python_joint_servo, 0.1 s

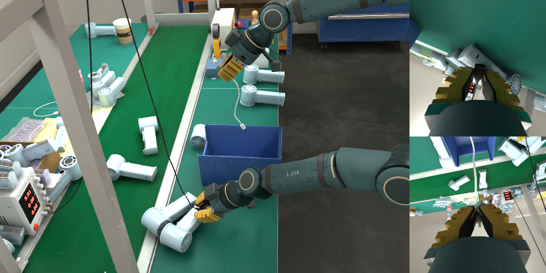R joints -7 38 -24 69 5 31 -16, 762 -318 1100, 65 -1 -76, 2 100 0, 3. L joints -26 92 -22 40 -45 14 76, 820 -112 801, 75 -11 -65, -7 97 -25, 14. Torso joints 71. Camera 639 628 1629, 16 -78 -61, -99 -14 -8
right.servo_j([-0.124, 0.661, -0.411, 1.212, 0.082, 0.550, -0.271])
right.gripper.move(0.003)
left.servo_j([-0.453, 1.598, -0.384, 0.689, -0.780, 0.238, 1.331])
left.gripper.move(0.014)
torso.move(0.071)

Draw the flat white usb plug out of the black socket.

right.servo_j([-0.122, 0.661, -0.410, 1.214, 0.083, 0.547, -0.273])
right.gripper.move(0.000)
left.servo_j([-0.453, 1.597, -0.384, 0.690, -0.780, 0.237, 1.332])
left.gripper.move(0.007)
